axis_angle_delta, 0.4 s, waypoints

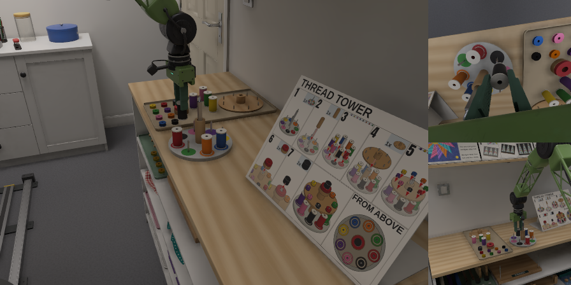R 839 -13 929, 0 0 -100, -8 100 0, 31. Base. Camera 535 -995 1369, 34 81 -48, 92 -39 0

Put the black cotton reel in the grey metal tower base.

position: -0.9 -0.7 -0.8; rotation: -0.13 0.95 0.27 0.3; gripper: 0.0
base: 0.0 -0.1 0.0
